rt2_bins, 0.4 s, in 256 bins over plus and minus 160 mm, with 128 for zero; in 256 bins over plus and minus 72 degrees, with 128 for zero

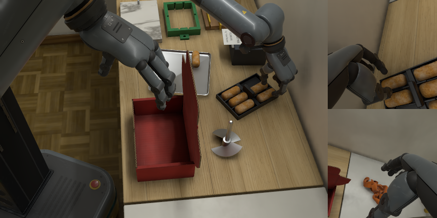R 495 -102 1275, 0 0 -100, 100 0 0, 96, tips 17 -13 122, 29 106 123, 6 107 125, -18 107 121. L 718 336 878, -16 13 -98, -91 37 19, 16, tips 16 -24 123, 26 -69 124, 6 -44 64, -14 -43 57. Base. Camera 703 -508 1774, -22 57 -79, 93 36 -1

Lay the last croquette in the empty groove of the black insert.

0 128 128 128 128 128 128 0 128 128 128 128 128 128 128 128 128 128 128 128 101 137 145 125 128 142 192 128 129 128 128 126 128 128 127 133 128 129 132 128 128 128
